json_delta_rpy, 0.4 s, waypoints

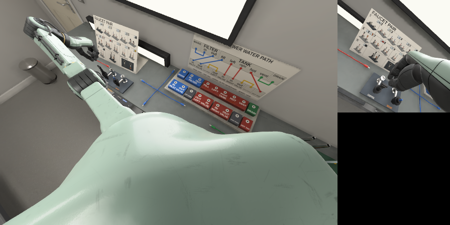R 828 235 1124, 1 0 -100, 59 -81 0, 0, tips 19 48 149, 31 62 150, 8 63 150, -13 48 80. Base. Camera 86 -20 1641, 38 -14 -91, -34 -94 0

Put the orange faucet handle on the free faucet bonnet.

{"arm": {"position": {"x": 0.1, "y": -0.3, "z": 6.9}, "rotation": {"roll": 0.2, "pitch": 0.5, "yaw": 0.0}, "thumb": {"thumb_x": 2.0, "thumb_y": 18.0, "thumb_z": -6.3}, "index": {"index_x": -2.3, "index_y": -8.6, "index_z": -2.8}, "middle": {"middle_x": -1.1, "middle_y": -8.5, "middle_z": -3.9}, "ring": {"ring_x": 0.0, "ring_y": 0.0, "ring_z": -4.0}}}
